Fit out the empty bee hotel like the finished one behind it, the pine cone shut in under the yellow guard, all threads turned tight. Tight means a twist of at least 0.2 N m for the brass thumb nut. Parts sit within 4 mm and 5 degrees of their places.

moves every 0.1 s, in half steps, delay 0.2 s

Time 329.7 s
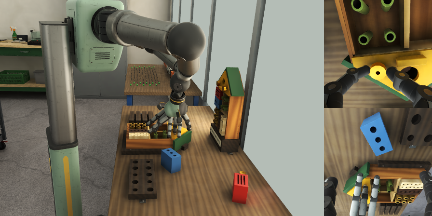C519 R515618524493595529403500477126t500425645i523603629m500574647r477603629e516518435 L522639566499600494510506599023t500521644i523398630m500481646r477398630e487542630

L498498502500558500500t500487495i500504503m500522490r500506505
L498498502500586500500t500489496i500506505m500520492r500507505e514468485
L498498502500604500500i500507505r500507505
L498498500500608500500i500507505m500518494r500507505
L498498500500610500500t500490497m500517494r500507504
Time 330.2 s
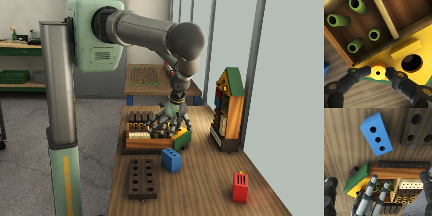C519 R515618524493595529403500477126t500425645i523603629m500574647r477603629e516518435 L522639566497600495557506582020t500520644i523405635m500482646r477406636e489539628

L498498500500610500500i500506504r500507504e516462468
L498498500500610500500t500491497m500515494r500506504
L498498500498610500500t500492497i500504502m500514495r500507504
L496498500498610500500t500492498m500513496r500505503e509476477
L496498500500608500500t500493498i500502501m500512496r500502501e504492482
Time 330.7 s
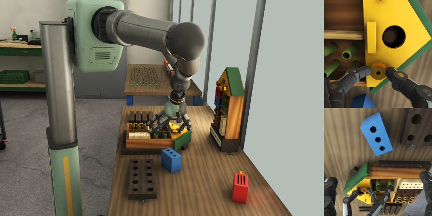C519 R515618524493595529403500477126t500425645i523603629m500574647r477603629e516518435 L522639566495600500600505494020t500520644i523413641m500482646r477415642e493529621

L496498500500610500500i500504502r500501500e501504488
L494498499500610500500t500493498m500511496e498518498
L494498499500608500500t500494498m500510496r500501500e495524506
L494498499500610500500i500503501m500509497r500502501e498516504
L494498499500608500500r500503501e500502500
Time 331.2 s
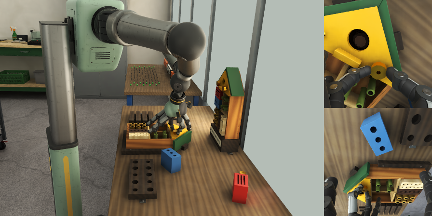C519 R515619524493595529403500477126t500425645i523603629m500574647r477603629e516517435 L522639566498600504547505412021t500521644i523418644m500482646r477420644e494527618

L492498499500610500500i500502501e500500502
L492500501500610500500i500502501m500509497e502494500
L494500501500610500500t500495499e504480496
L494498501500586500500
L494498501500542500500
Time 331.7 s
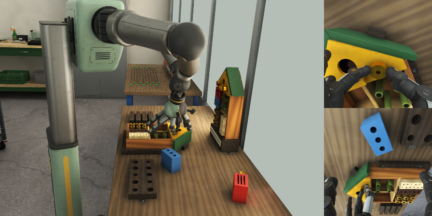C519 R515619524493595529403500477126t500425645i523603629m500574647r477603629e516517435 L522639566503600504450505414021t500521644i523421645m500482646r477423645e494527620

hold
Lt500496499m500509497r500499500
Li500498499m500508498r500498499
Lt500498500i500499500m500504499r500499500
Lt500499500i500501500m500501500r500501500
L496498504500498500500t500501500i500501500m500500499
Li500501500m500500499
L496498502500474500500t500502500m500499500
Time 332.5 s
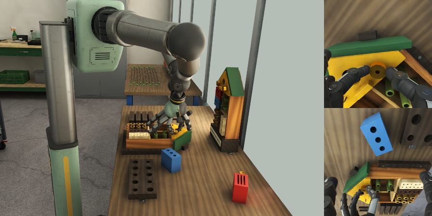C519 R515618524493595529403500477126t500425645i523603629m500574647r477603629e516518435 L522639566504600503427505431023t500521645i523422645m500480647r477422645e494524619

L498496502500428500500m500499500
L498496502500396500500t500503500m500497500
L498496500500386500500t500502500i500494497r500494497
L498494500500386498500i500492496r500492496
L498494502500386498500t500501500i500485491r500487493
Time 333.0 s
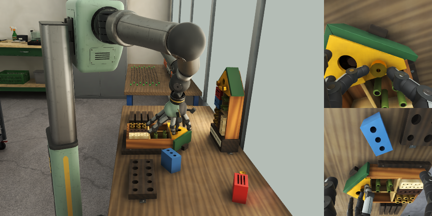C519 R515618524493595529403500477126t500425645i523603629m500574647r477603629e516518435 L521638566501600504475504403028t500523645i523422645m500478646r477423645e493528620

L498496502500386500500i500484490r500487493
L498498502500386500500t500501500i500485490r500488492e496516500
L498498502500384500500i500490493r500489492e500502498
L498498502500384500500i500495496r500492493e497504506
L498498502500386500500i500498498r500494495e497506508
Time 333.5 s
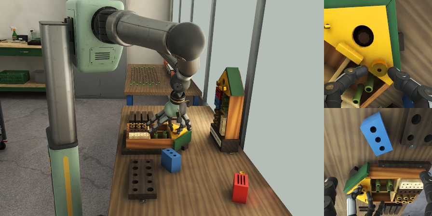C519 R515618524493595529403500477126t500425645i523603629m500574647r477603629e516518435 L522638566496600503573505432030t500525645i523401633m500477646r477406635e491536622

L498498502500386500500i500499499e495510511
L498498502500386498500i500498498e497504512
L496502502500386498500i500497497r500499499
L496502502500386500500e490520515
L496502502500386500500e492510513
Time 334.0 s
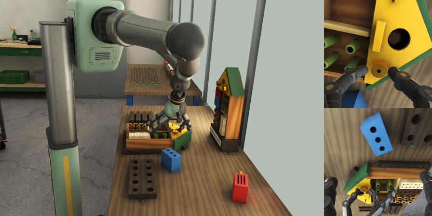C519 R515618524493595529403500477126t500425645i523603629m500574647r477603629e516518435 L522638566495600498595505532031t500525645i523400631m500477646r477398630e490537625

L498502502500384500500i500496497
L496502502500384500500e493512511
L496502502500410500500i500498498
L498498500500458500500
L496500500500490500500e500498498
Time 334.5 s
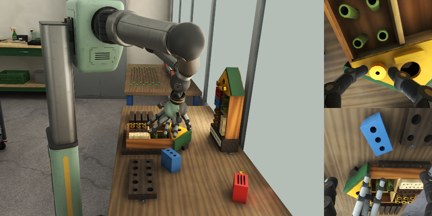C519 R515619524493595529403500477126t500425645i523603629m500574647r477603629e516518435 L522639566499600494520506598031t500525645i523397629m500477646r477398629e488542630

hold
L498498502
Lt500496500m500503500
Lt500498499
Lt500491497i500504503m500514496r500501502
Lt500498500i500501500m500502500r500499500
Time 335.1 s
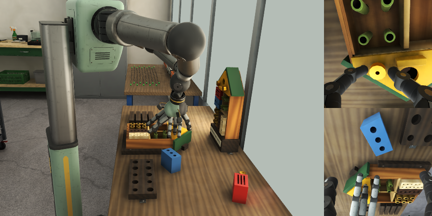C519 R515619524493595529403500477126t500425645i523603629m500574647r477603629e516518435 L522639566499600494509506599030t500524645i523397629m500477646r477398629e488542630

L498498502500512500500t500497499i500499500m500506498r500501501
L498498502500532500500t500491497i500503502m500516494r500505504
L498498502500560500500t500485494i500505504m500525489r500507506
L498498502500590500500t500491497i500506505m500516494r500507505
L498498500498610500500t500493498i500506505m500512496r500505504
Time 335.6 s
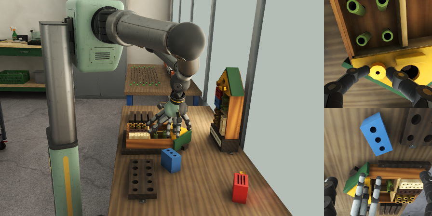C519 R515618524493595529403500477126t500425645i523603629m500574647r477603629e516518435 L522639566499600494520506598022t500521644i523399630m500481646r477401632e488541630

L498498500498616500500i500507505m500514495e517460476
L498498500500618500500t500491497i500507504m500516494r500501501
L496498500500618500500t500490496i500507504m500517493
L496498498500618500500t500488496i500507504m500518493
L496498500500616500500t500489496m500517493r500501500
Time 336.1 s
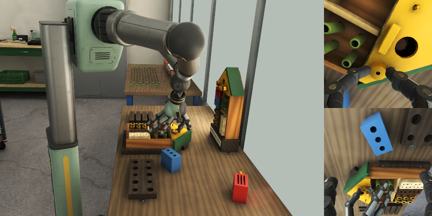C519 R515618524493595529403500477126t500425645i523603629m500574647r477603629e516518435 L522639566495600497592506539021t500520644i523409638m500482646r477410639e492532624

L496498500500618500500i500505503e507478475
L494498499500616500500i500505503r500501501e501496488
L494498499500616500500i500505503m500516494r500505503e498518498
L492498499500616500500i500505503r500505503e495528506
L492498499500616502500r500502501e498516502
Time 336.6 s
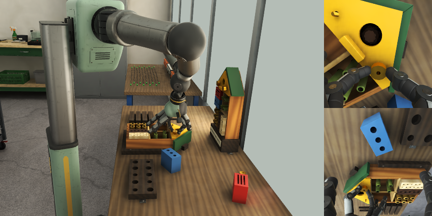C519 R515619524493595529403500477126t500425645i523603629m500574647r477603629e516517435 L522639566496600503576505436021t500521644i523417642m500482646r477412640e494525618

L492498499500618502500r500501500e500504500
L492498501500618500500e500504504
L492498501500616500500r500502501e499494506
L492498501500592500500r500504502
L494498501500546500500
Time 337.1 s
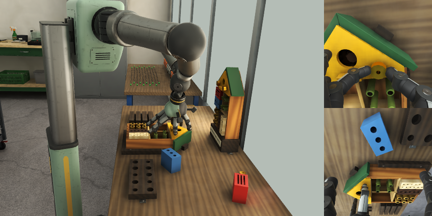C519 R515618524493595529403500477126t500425645i523603629m500574647r477603629e516518435 L522639566501600504479505402021t500520644i523422645m500482646r477416643e494528619

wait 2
Lt500493498m500512496r500501500
Lt500498499m500504499
Lt500501500m500499500r500499500
L494498503500490500500
L496496504500452500500t500501500
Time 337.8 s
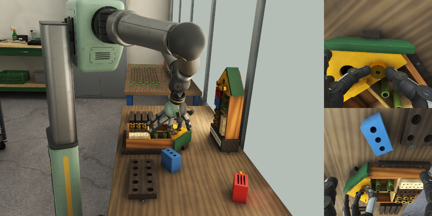C519 R515619524493595529403500477126t500425645i523603629m500574647r477603629e516517435 L522639566503600504440505420021t500520644i523422645m500481646r477421644e494526619

L498496502500412500500t500501500m500500499
L498494500500394500500t500502500m500499500
L498494502500392500500
L498494502500390498500
L498496502500392498500
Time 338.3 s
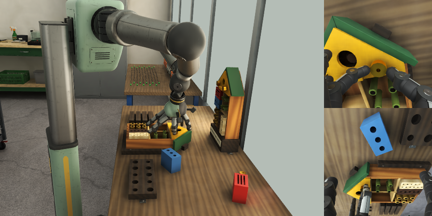C519 R515618524493595529403500477126t500425645i523603629m500574647r477603629e516517435 L521638566500600504490504401025t500522644i523422645m500480646r477419644e493531621

L498498502500390500500i500495498m500499500r500496498e496516502
L498498502500392500500i500486492m500498500r500490494e498506502
L498498502500390500500r500490494e500502504
L498498502500388500500i500490494r500491494e497506508
L498498502500390500500t500501501i500491493r500491493e497506508
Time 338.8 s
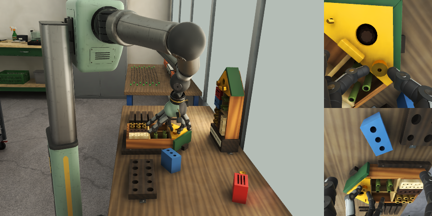C519 R515618524493595529403500477126t500425645i523603629m500574647r477603629e516517435 L522638566496600502579505439028t500524644i523417643m500478646r477415642e491536623

L498498502500390498500i500492494r500492494e495510511
L496500502500390498500i500493494r500492494e494508513
L496502502500390500500i500494495r500494495
L496502502500390500500e492510513
L498502502500392500500i500497498
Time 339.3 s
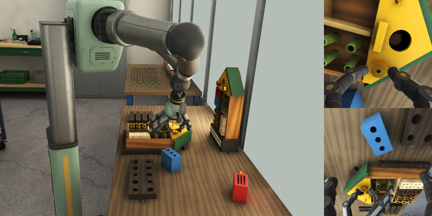C519 R515618524493595529403500477126t500425645i523603629m500574647r477603629e516518435 L522638566496600497593505537030t500525645i523402633m500477646r477401633e490538626

L498502500500390500500m500499501r500496497e495504509
L496504502500398500500r500496496
L496500502500438500500r500497497
L496500502500478500500
hold
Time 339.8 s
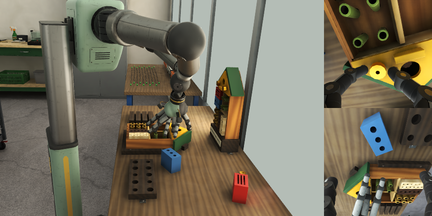C519 R515618524493595529403500477126t500425645i523603629m500574647r477603629e516517435 L522639566499600494519506598031t500525645i523397629m500476647r477399630e488542630

hold
Lt500498500m500503500
Lt500495500m500506500
Lt500492500m500509500
L498498500500504500500t500489500
L498498502500522500500t500497499m500507497r500501501e507486495
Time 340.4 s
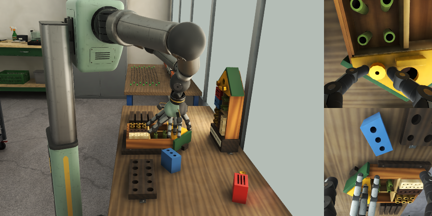C519 R515618524493595529403500477126t500425645i523603629m500574647r477603629e516517435 L522639566499600494509506599026t500522645i523398629m500479647r477398629e487543630

L498498502498544500500t500491495i500503502m500519491r500505504
L498498500498554500500t500484492i500506505m500530485r500506505
L500498500500554498500t500483492i500506505m500527487r500506505
L498496500500544498500t500487495i500506505m500521491r500506505
L498496500500534500500t500485494i500506505m500524489r500506505
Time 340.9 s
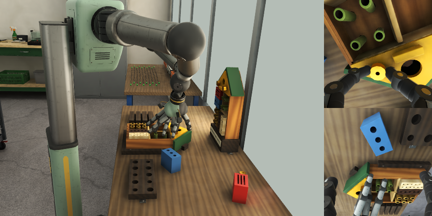C519 R515619524493595529403500477126t500425645i523603629m500574647r477603629e516518435 L522639566498600494540506591020t500520644i523402633m500482646r477402633e489540629

L498496500500528500500t500486494i500507505m500523490r500507505
L498496500500526500500t500492497i500507505m500514495r500507504
L498496500500528500500i500504503r500506504
L498496500500528500500i500503502r500506504
L498496500500528500500t500489496i500501500m500518493r500506503
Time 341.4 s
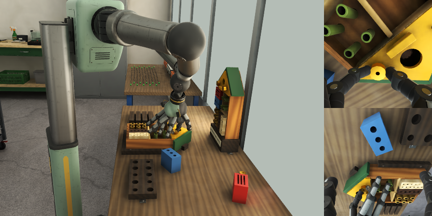C519 R515618524493595529403500477126t500425645i523603629m500574647r477603629e516518435 L522639566496600495566506575020t500520644i523411640m500482646r477412640e490537628

L498496502500528500500t500491497m500514495r500503501
L498496502500528500500i500501500r500501500
L498498500500528498500i500504502r500503501
L498498500500526498500i500506503r500504502
L496496502500526500500
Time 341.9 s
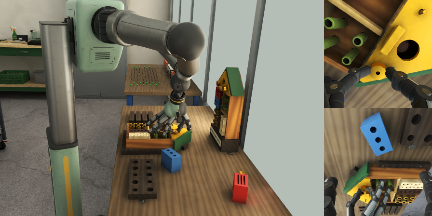C519 R515618524493595529403500477126t500425645i523603629m500574647r477603629e516518435 L522639566495600496584506555020t500520644i523413641m500482647r477417643e491534626

L498496502500528500500i500505502r500503501
L498498502500528500500e505482491
L496498500500528500500i500504502
L496496500500528500500
L498496500500528500500
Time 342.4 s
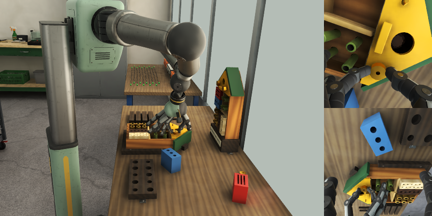C519 R515619524493595529403500477126t500425645i523603629m500574647r477603629e516518435 L522639566495600498595505532020t500520644i523421644m500482646r477422645e492531624

L498498500500528500500t500490496m500515494
L496498502500528500500t500487495m500519492
L496496502500528500500t500485494m500522490
L496496502500528500500t500483493m500525488
L496496502500528500500t500481492m500528486
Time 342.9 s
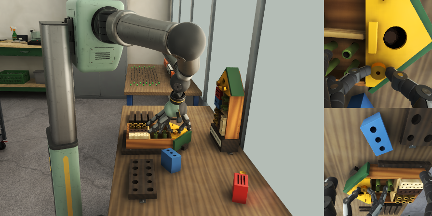C519 R515618524493595529403500477126t500425645i523603629m500574647r477603629e516518435 L522639566495600499600505506019t500520644i523423646m500483646r477422645e493529622

L496496502500528500500t500479491m500531484
L496496502500528500500t500479490m500530484
L498496502500528500500
L498496502500528500500
L496496502500528500500
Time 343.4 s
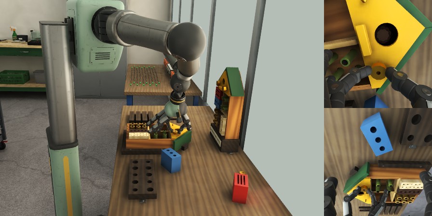C519 R515618524493595529403500477126t500425645i523603629m500574647r477603629e516518435 L522639566495600500598505480019t500520644i523423646m500484646r477422645e494526620

L496496502500530500500e501498494
L496496502500528500500e498506500
L496496502500528500500
L496496500500522500500
L496496500500514500500
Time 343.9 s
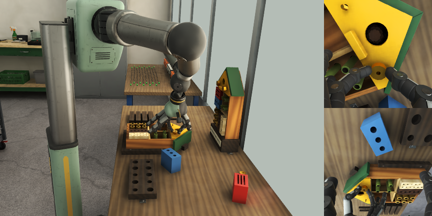C519 R515618524493595529403500477126t500425645i523603629m500574647r477603629e516517435 L522639566495600502590505456018t500520644i523423646m500484646r477422645e494525619

L496496500498510500500
L496496502498510498500
L496496502500510498500e500506500
L496496502500510500500
L496496502500510500500
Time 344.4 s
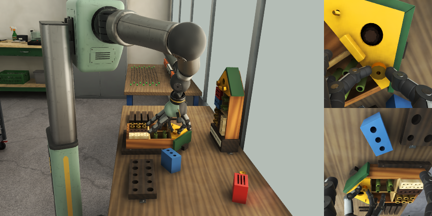C519 R515619524493595529403500477126t500425645i523603629m500574647r477603629e516517435 L522639566496600502584504445019t500520644i523423646m500483646r477422645e494525618

L496496502500512500500e500508498
L496496500500512500500
L496496502500510500500
L496496502500510500500
L496496502500512500500
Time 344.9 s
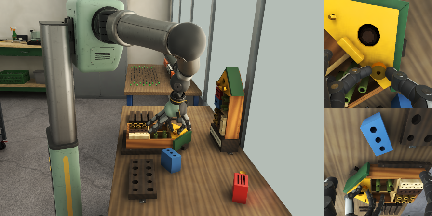C519 R515619524493595529403500477126t500425645i523603629m500574647r477603629e516518435 L522639566496600502579505438019t500520644i523423646m500483646r477422645e494526619

L496496502500512500500
L496496502500510500500
L496498502500510500500
L496498502500512500500
L496496502500512500500
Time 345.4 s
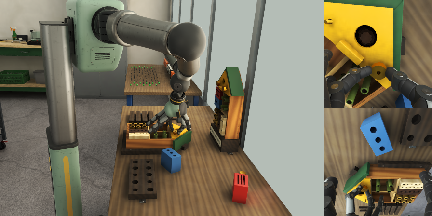C519 R515619524493595529403500477126t500425645i523603629m500574647r477603629e516518435 L522639566496600503573505432019t500520644i523423646m500483646r477422645e494525618

L496496502500510498500
hold
L496496502500504500500
hold
hold
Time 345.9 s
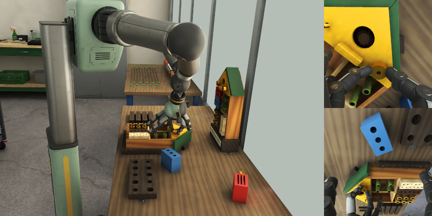C519 R515619524493595529403500477126t500425645i523603629m500574647r477603629e516518435 L522639566497600503569504427019t500520644i523423646m500483646r477422645e494525618

Lt500489496m500516494
Lt500501500m500501500
Lm500499500
L496498502500500500500
Lt500500499m500500499
L496498500m500499500
L496490500t500502500m500496500
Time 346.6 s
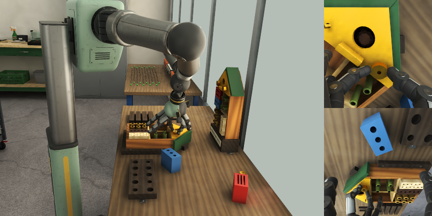C519 R515618524493595529403500477126t500425645i523603629m500574647r477603629e516518435 L522639566496600503568505427023t500523644i523423646m500482647r477422645e494525618

L496482500500502500500t500502500m500497500
L498478502t500502500
L498480502i500492496m500497500r500492496
Li500486492r500486493
Li500483490r500486492
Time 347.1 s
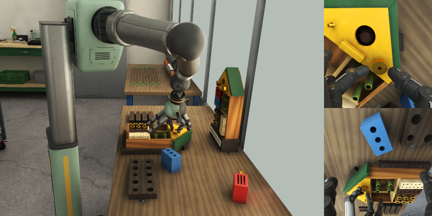C519 R515618524493595529403500477126t500425645i523603629m500574647r477603629e516518435 L522635566496600503568505427029t500525644i523423645m500479646r477422645e494523618

Lt500500501i500487491r500484490
Li500489492r500488491
R500498500t500502500m500498500 L498494502t500502501i500491493m500497500r500491493
R514498498498490500500t500505500m500494500 L498476502498494500500t500506500m500494500
R535498496496478500500t500508500m500492500 L498452504496484502500t500509500m500491500
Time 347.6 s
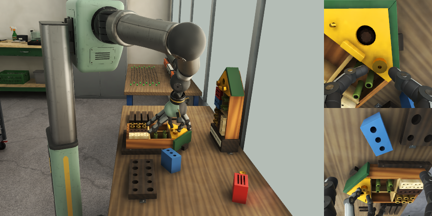C519 R515619524493595529403500477126t500425645i523603629m500574647r477603629e516518435 L522635566496600503568505427032t500526645i523402633m500476646r477401632e494522618

R565498491494462497500t500510500m500490500 L495428511492474503500t500511500m500489500
R592498486492446497500t500510500m500490500 L487418527489466505500t500512500m500488500r500499499
R604496484492438497500t500509500m500489500 L476438556489462507500t500513500m500488500
R609496482492438495500t500507500m500489500 L462468584489462507500t500513500m500488500
R607496482493438493500t500506500m500489500e547478566 L455490596487464505500t500513500m500488500
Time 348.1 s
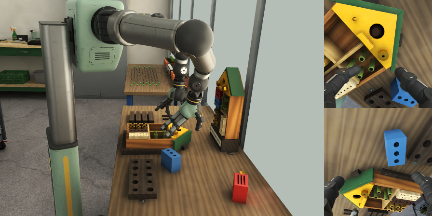C519 R532619520485597521416499446106t500437646i523603629m500560647r477603629e522516440 L520619570494600496582503443058t500538645i523398630m500463647r477398630e493515629

R607496482493436491500t500506499m500489500e548474572 L453498599488464503500t500513500m500488500
R607496480493434489500t500507499m500489500 L453500599490466503500t500513500m500488500
R605498478493434489500t500508499m500489500 L453500597490466503500t500513500m500488500
R607498478495436489500t500508500m500488500 L455500598490466501500t500512500m500489500
R609498478497436490500t500509500m500488500e530500570 L455500600490466499500t500511500m500489500
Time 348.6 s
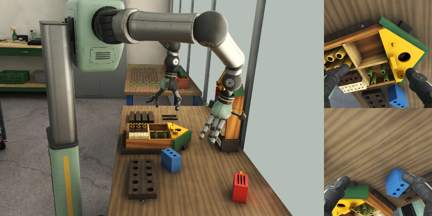C519 R562618514483598505460498408080t500446645i523603629m500544647r477603629e534510456 L510617596493598483596502473094t500556645i523398630m500445647r477398629e477516660

R601506481497434490500t500509500m500488500e527512567 L455500598488468499500t500511500m500489500e393504576
R589522482497430488500t500509500m500495500e524522559 L453500595488468499500t500509500m500490499
R562552487500428486500t500509500m500495500e513534546 L458498588490470499500t500505500
R533586490501428488500t500509500 L459502580492472499500t500505500m500498500
R511602495503432488500t500511500 L474498553494482497500
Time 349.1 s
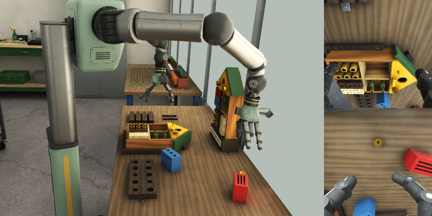C519 R589622509491599495521497402054t500458645i523603629m500530647r477603629e542511473 L500617623501596472600500504126t500572646i523398630m500427647r477398629e449517684

R500606498503436488500t500501500m500497500 L485500528498490500500
R496588498505452492500t500506499i500498502m500489497r500498502 L495498509500496500500t500501499
R496564498505466494500t500502500i500499500m500500499r500499500
R496532498502482496500t500505500i500500499m500502500
R494510499t500502500i500501499m500502501
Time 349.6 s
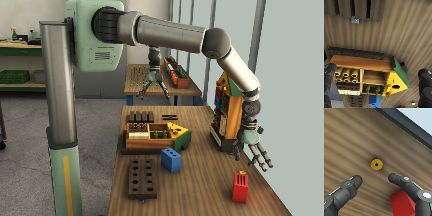C519 R592646508501600496569496428038t500467645i523602630m500522646r477602630e543523479 L495617633506595469599499516126t500575645i523398630m500426647r477398629e433518690

R496498502t500508498i500498502m500489497r500501499
Rt500501500i500501500m500502501r500504496
Rt500502500m500504501r500502498 L498500500
Ri500501499
L500500498
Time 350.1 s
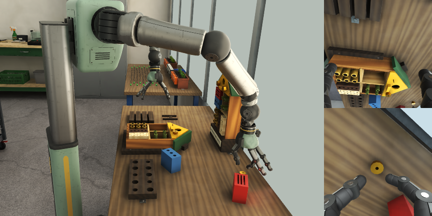C519 R592649508503600496572496431032t500472644i523602629m500521646r477598633e543525479 L495617633506595469599499516126t500576645i523398630m500426647r477398629e433518690

Rr500503498 L500500498
hold
Rr500504497
Rr500505496
hold
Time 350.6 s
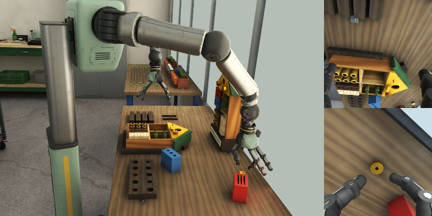C519 R592649508503600496572496431036t500472645i523602629m500526647r477599633e543525479 L496618633506595469599499516126t500576645i523398630m500426647r477398629e433518690

R498510500
R498530500
R498544502500498498500
R498544502
R498530500
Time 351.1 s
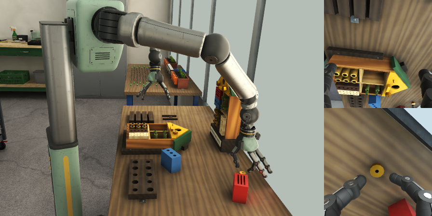C519 R592654508502600496572496431036t500472645i523602629m500526647r477603629e543527481 L496617633506595469599499516126t500576645i523398630m500426647r477398629e433518690

R498512500
hold
hold
hold
hold
Rt500503500m500496500
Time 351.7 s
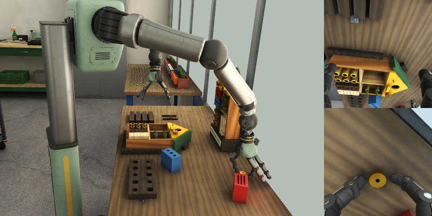C519 R592659509503600497573495432036t500472645i523602629m500526647r477603629e543532484 L496617633506595469599499516126t500576645i523398630m500426647r477398629e433518690

Rt500506500m500493500
Rt500509500m500490500
Rt500511500m500495500
Rt500501500
R496496500t500502499i500499501m500493497r500499501
R496478500t500505497i500495504m500485494r500496504
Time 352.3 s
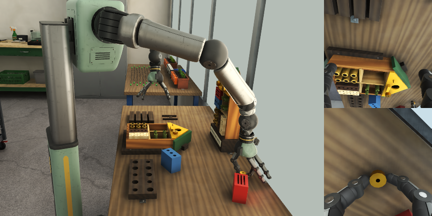C519 R592659509503600497573495432023t500479645i523602629m500520647r477603629e543532483 L496618633506595469599499516126t500576645i523398630m500426647r477398629e433518690

R498454500500498500500t500509496i500494505m500482493r500494505
R500426500500494500500t500510496i500494505m500485494r500493505
R494408501500488500500t500511497i500494505m500485495r500494505
R475404509500484500500i500493505r500493505
R451416521500482500500i500493505r500493505
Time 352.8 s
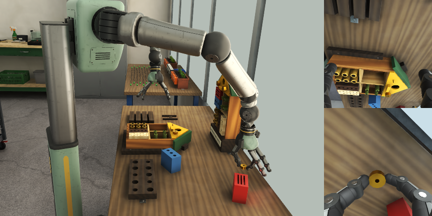C519 R592648508504600496575495434022t500478644i523596634m500518646r477596635e543525479 L496618633506595469599499516126t500576645i523398630m500426647r477398629e433518690

R428446532500482502500i500493504r500493504e494454479
R411474540500484502500i500493504m500484494r500493504
R403490541500486502500i500493504r500493504e495498487
R401494543500486500500i500493504r500493504e496510485
R401494543500486500500i500493503e500508500
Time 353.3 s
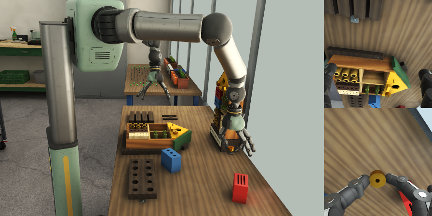C519 R576633516504600497584495447022t500479645i523586641m500518646r477586641e541511470 L496617633506595469599499516126t500576645i523398630m500426647r477398629e433518690

R403492543500486500500e505504513
R403492543500486502500e509504525
R401494543500484502500
R405494544500484500500
R403494543500486500500
